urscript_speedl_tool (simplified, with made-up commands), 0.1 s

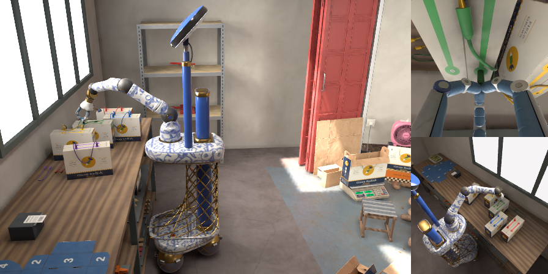R -885 824 2472, -43 90 -7, -34 -23 -91, 0, tips 0 -5 132, 8 7 133, -6 3 133. Base. Camera 1039, 0 36 93, 100 1 0

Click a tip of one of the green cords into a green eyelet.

speedl(in_tool([-0.009, -0.004, -0.011, 0.00, 0.00, 0.00]), a=5)
rq_move(255)
set_thumb([0.000, -0.102, 0.031])
set_index([0.100, 0.059, 0.051])
set_middle([-0.120, 0.068, 0.051])
set_base([0.000, 0.000, 0.00])
